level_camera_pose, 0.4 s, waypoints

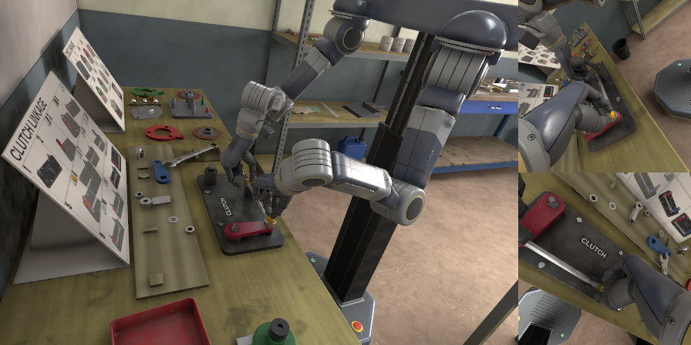R 33 483 752, 42 89 15, -84 45 -31, 13, tips 15 27 125, 15 67 125, 7 43 74, -9 41 65, -21 39 59. L 102 457 587, -1 100 2, 35 2 -94, 0, tips 15 -41 123, 24 -55 126, 6 -53 122, -10 -41 60, -22 -41 54. Base. Camera 527, 8 51 85, 99 -15 0
R508621438542589515416545469013t500500500i500500500m500500500r500500500l500500500 L525614397499600502535502406000t500500500i500500500m500500500r500500500l500500500 B500500500

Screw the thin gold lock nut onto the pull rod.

R509621438502600501406502465014m500500499 L525616397498600502536503407000t502497500i499504499m500497503
